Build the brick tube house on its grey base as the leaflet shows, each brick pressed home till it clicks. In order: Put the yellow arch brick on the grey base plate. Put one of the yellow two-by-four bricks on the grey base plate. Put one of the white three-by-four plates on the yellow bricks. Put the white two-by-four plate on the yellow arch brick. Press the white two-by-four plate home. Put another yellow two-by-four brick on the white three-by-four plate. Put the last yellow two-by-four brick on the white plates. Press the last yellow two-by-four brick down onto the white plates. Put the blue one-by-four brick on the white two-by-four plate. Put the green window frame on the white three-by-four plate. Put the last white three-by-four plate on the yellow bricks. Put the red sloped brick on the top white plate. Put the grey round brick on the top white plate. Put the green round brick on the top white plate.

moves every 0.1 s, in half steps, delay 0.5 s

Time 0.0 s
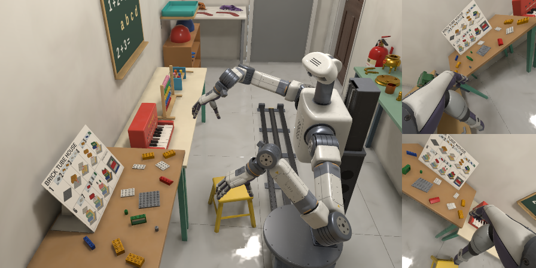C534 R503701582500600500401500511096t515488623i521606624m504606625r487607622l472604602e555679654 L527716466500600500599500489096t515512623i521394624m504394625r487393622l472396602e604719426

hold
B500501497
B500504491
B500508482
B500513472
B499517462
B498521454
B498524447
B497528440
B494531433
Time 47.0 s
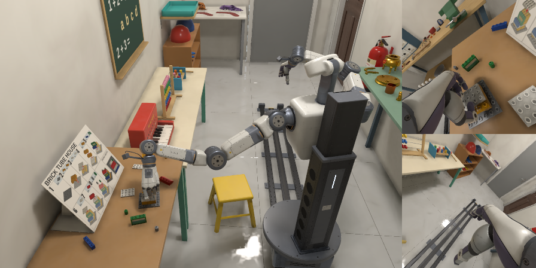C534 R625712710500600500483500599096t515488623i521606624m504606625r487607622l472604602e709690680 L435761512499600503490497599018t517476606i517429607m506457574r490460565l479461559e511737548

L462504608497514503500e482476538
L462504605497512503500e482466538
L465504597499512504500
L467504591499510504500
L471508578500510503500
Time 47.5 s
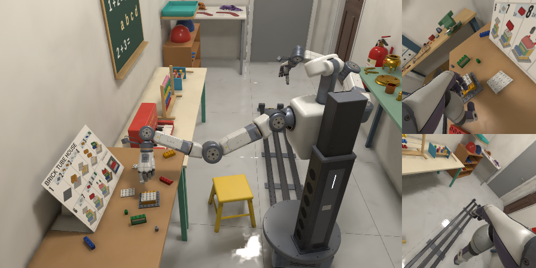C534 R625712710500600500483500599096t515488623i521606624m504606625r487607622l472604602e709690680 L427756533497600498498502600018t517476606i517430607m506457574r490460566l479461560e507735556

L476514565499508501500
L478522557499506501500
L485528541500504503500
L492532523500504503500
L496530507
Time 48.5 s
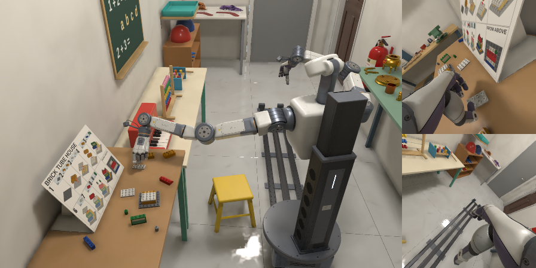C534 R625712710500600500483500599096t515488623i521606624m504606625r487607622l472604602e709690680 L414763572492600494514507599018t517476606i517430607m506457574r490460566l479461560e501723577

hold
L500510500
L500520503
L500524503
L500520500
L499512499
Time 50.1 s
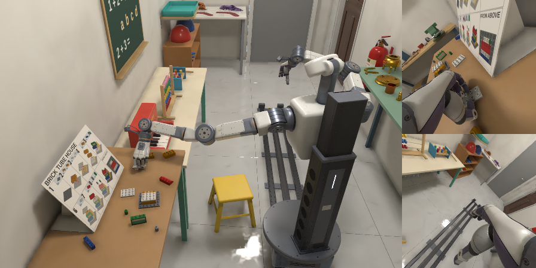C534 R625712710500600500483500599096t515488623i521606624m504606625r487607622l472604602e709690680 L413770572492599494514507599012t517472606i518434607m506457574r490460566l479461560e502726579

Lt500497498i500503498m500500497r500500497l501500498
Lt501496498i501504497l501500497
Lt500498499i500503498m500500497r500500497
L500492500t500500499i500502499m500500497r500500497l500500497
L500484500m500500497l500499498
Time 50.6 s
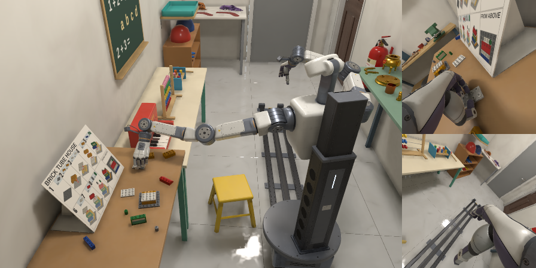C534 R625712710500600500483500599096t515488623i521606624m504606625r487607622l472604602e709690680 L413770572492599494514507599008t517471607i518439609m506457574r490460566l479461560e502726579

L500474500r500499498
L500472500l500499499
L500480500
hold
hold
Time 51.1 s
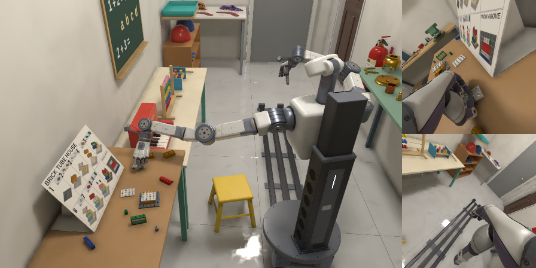C534 R625712710500600500483500599096t515488623i521606624m504606625r487607622l472604602e709690680 L413769572492599494514507599008t518470606i518438608m506457570r490460562l479461556e502726579

hold
L505498486500498500500
L512494473500496500500
L518490456500494500500
L522488446500492500500
L527486435499492499500e515534453
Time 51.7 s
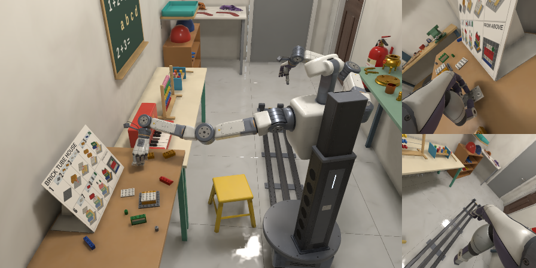C534 R625712710500600500483500599096t515488623i521606624m504606625r487607622l472604602e709690680 L413765572492599494514507599008t518470606i518438608m506457568r490459560l479460555e501724578

L530484426499490499500e518536456
L533484420500490500500e518534453
L531482419499490501500
L533482417499488501500t500499499i501503498m500499499r500499499
L533482420499488499500t500498499i501504498m500499498l500499499
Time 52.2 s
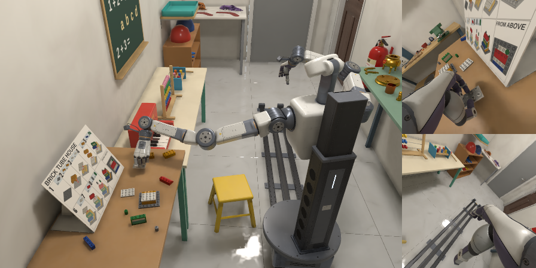C534 R625712710500600500483500599096t515488623i521606624m504606625r487607622l472604602e709690680 L416763564492599494510507599008t518470606i518438608m506457568r490459560l479460555e502727569

L531482422499490499500m500500497r500499498l500499498
L533484420497490500500t500497499m500500497r499499498
L530494426497490500500r499499498l500499498
L526510436497490500500m500499498
L516522454t500499499m500499500e517514477
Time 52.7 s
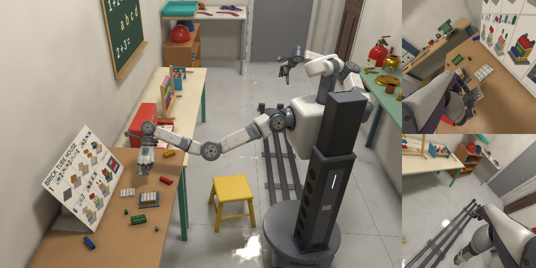C534 R625712710500600500483500599096t515488623i521606624m504606625r487607622l472604602e709690680 L425758544492599493501507600008t518470606i518438608m506456568r490459560l479460555e507736557

L508530477500498500500t499500499i500502499m500500501r500500501l501501501
L503526491500498500500m500501503r500501502l501501502
L501518499
L500508500m500500502r500500502l500501502
hold
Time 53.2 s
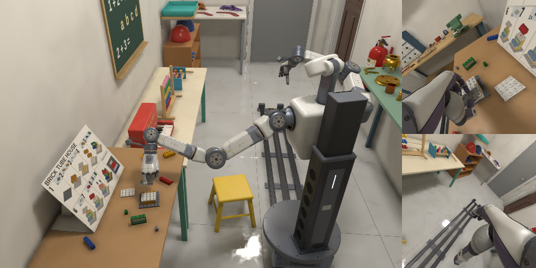C534 R625712710500600500483500599096t515488623i521606624m504606625r487607622l472604602e709690680 L432756524493599491492508599008t518470607i518438608m506456564r490458557l478458552e512740549

hold
hold
hold
L499500501501500501500
L500502503504498501500
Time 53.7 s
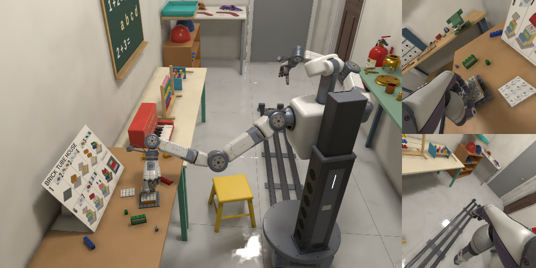C534 R625712710500600500483500599096t515488623i521606624m504606625r487607622l472604602e709690680 L434761521493599491490509599008t517470606i518438608m506456567r490458560l478459554e514742547

L501504501
L501504499
L500504497
L501504499
L501506499
L501506499
hold
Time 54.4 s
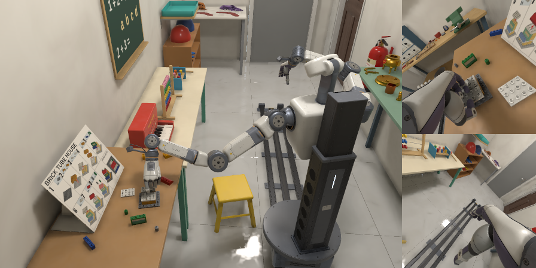C534 R625712710500600500483500599096t515488623i521606624m504606625r487607622l472604602e709690680 L434762521492599493490507599008t517470606i518438608m506456567r490458560l478460555e514742548

hold
hold
hold
hold
L500504500t500499499m500500501l501500500
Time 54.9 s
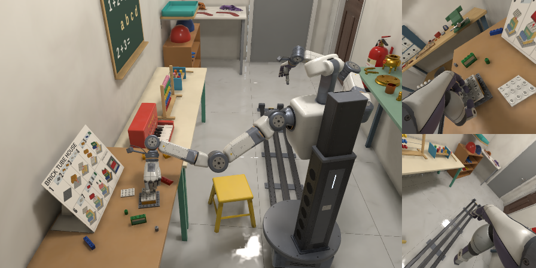C534 R625712710500600500483500599096t515488623i521606624m504606625r487607622l472604602e709690680 L434763521492599492490507599008t517470606i518438608m506456567r490458560l478460555e514743547

L500506500t501499499i501503499
L499510499507500501500t501498499m500500499r500500499l501500499
L500514497513500501500m500500498r500500498l500499498
L499518499510500501500t500497499i500504499m500500497r500499497
L499522499t500497498i500504499m500500497l500499498
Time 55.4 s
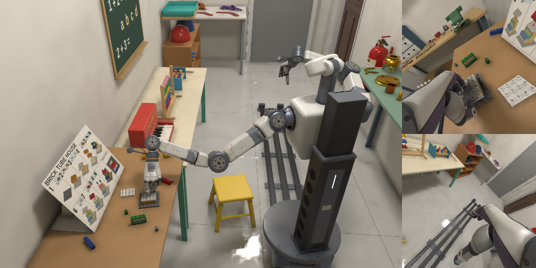C534 R625712710500600500483500599096t515488623i521606624m504606625r487607622l472604602e709690680 L434763521492599492490507599008t517471606i518438608m506456567r490458560l478460555e514743547

L500522500m500499498r500499498
Lm500499498
hold
hold
hold
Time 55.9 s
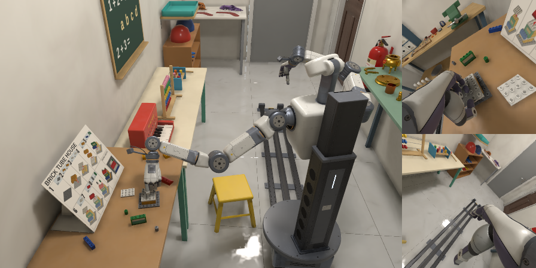C534 R626712710500600500483500599096t515488623i521606624m504606625r487607622l472604602e709690680 L434764521491600498490501599008t518470607i518438607m506456565r490458558l478459553e514744548

L501514499t501493496i501508497m500501501
L501508499t501492497
L501504499t500497499i500503499m500500501
L500500500t500501500i500499500m500499499
L500500500t500502500i500498500
hold
L500498500i500499500
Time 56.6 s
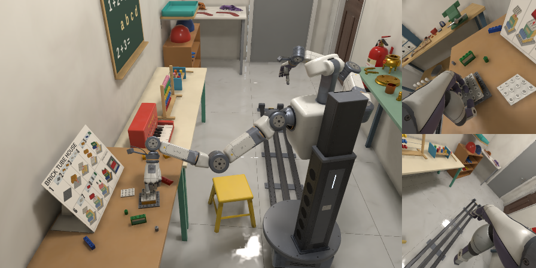C534 R626713710500600500483500599096t515488623i521606624m504606625r487607622l472604602e709690680 L434764521491600497490502599008t518470606i518438606m506455563r490457557l478459552e515744548

L500496500
L500484500m500500501r500500501
L500470500i500499501m500501505r500502503l501502503
L500462500m500501506r500501503
L500464500m500500506r500503504l500501505
L499478501m500500506r500502504
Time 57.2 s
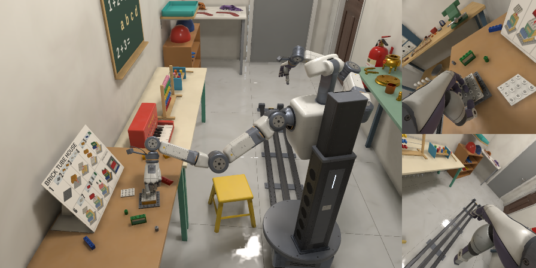C534 R625712710500600500483500599096t515488623i521606624m504606625r487607622l472604602e709690680 L434764521491600498490501599011t518472607i518437606m506455563r490457557l478459552e514744548

L500492500m500501505l500500504
Lr500500502l500500502
Lr500500502
Ll501500501
Lr500499502
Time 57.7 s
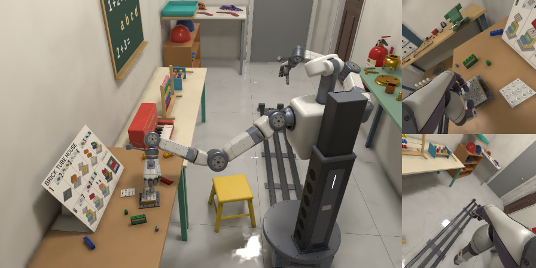C534 R625712710500600500483500599096t515488623i521606624m504606625r487607622l472604602e709690680 L434757521491600498490501599011t518472607i518436607m506456569r490459561l479461555e513741548

Lt500500501i499498503m500500501
Lt500506509i499490512m499499512
Lt501517516i500475517m498490532
Lt500530515i505467512m499462546
Lt500529507i505473503m501441535
Lt498521500i505486499m502457516
Lt497510498m502476501
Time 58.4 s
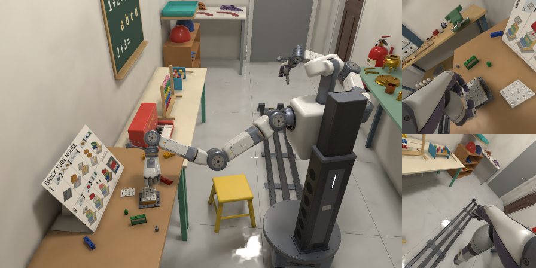C534 R625712710500600500483500599096t515488623i521606624m504606625r487607622l472604602e709690680 L434756521491600498490501599011t518472607i518435608m506457574r490460566l479461560e513740548

Lt498506499i502498500m500490500
Lm500493500
hold
hold
L500496486500500497500t500488501i500511501m500511500
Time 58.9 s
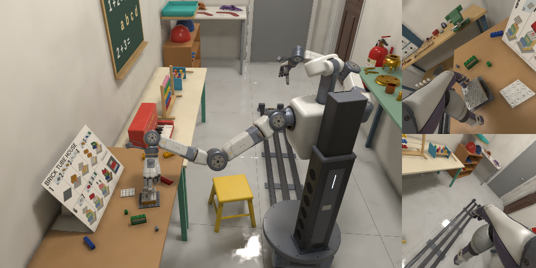C534 R625712710500600500483500599096t515488623i521606624m504606625r487607622l472604602e709690680 L434756521491600498490501599092t517507624i522396624m506404626r490460566l479461560e513740548

L500492469498498493500i500512501m500512500
L502488452496498490500t500493501i500511500m500511500
L502486443496498490500t500495500
L503494450496498490500t500495500i500501500m500501500
L501502467497498494500t500488501i500503501m500503500r500500498l500500498
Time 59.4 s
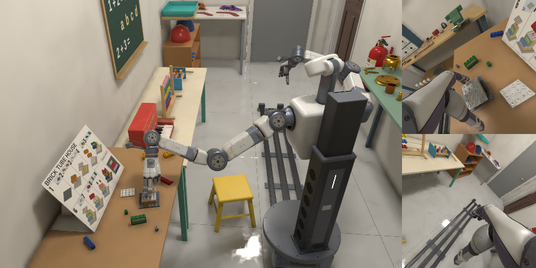C534 R625712710500600500483500599096t515488623i521606624m504606625r487607622l472604602e709690680 L434756521491600498490501599096t515513623i524394624m506394625r490460566l479461560e513740548

L501510484497498497500t500497500i500502500m500502500r499500500l500501500
L500512494t500502500i500501500m500501500r500500501e503500491
L500512500i500499500r500500501l500500501
L500512500
L500512500i500499500
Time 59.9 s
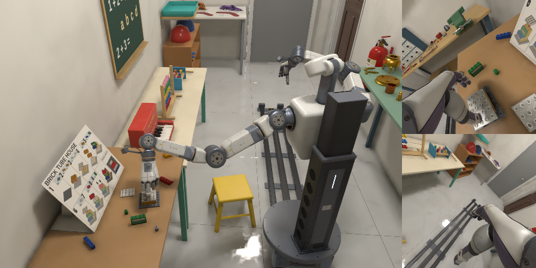C534 R625712710500600500483500599096t515488623i521606624m504606625r487607622l472604602e709690680 L435754509499600496488504599076t515498624i524408625m506407625r490460566l479461560e511733546

L500514500
L500514500
L500514500
L500520500
L500524500
